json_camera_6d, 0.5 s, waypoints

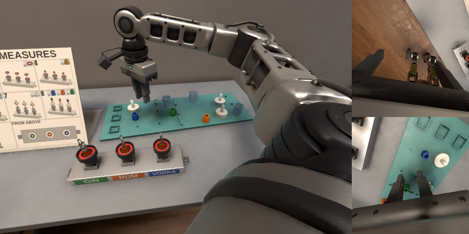R -108 -66 500, 0 76 65, -75 -43 50, 28. L -473 73 76, 0 76 65, 68 -48 56, 110. Base. Head -47 41. Camera 1283, 0 -76 -65
{"right": {"position": [-0.108, -0.066, 0.500], "rotation": [-0.658, 0.488, -0.573, -0.753, -0.426, 0.502], "gripper": 0.028}, "left": {"position": [-0.473, 0.073, 0.076], "rotation": [-0.736, -0.441, 0.513, 0.677, -0.480, 0.558], "gripper": 0.110}, "base": [0.000, 0.000, 0.000], "head": [-0.826, 0.709]}

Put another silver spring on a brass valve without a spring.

{"right": {"position": [-0.073, -0.039, 0.593], "rotation": [-0.659, 0.491, -0.570, -0.752, -0.427, 0.502], "gripper": 0.028}, "left": {"position": [-0.473, 0.073, 0.076], "rotation": [-0.736, -0.441, 0.514, 0.677, -0.480, 0.558], "gripper": 0.110}, "base": [0.000, 0.000, 0.000], "head": [-0.826, 0.709]}
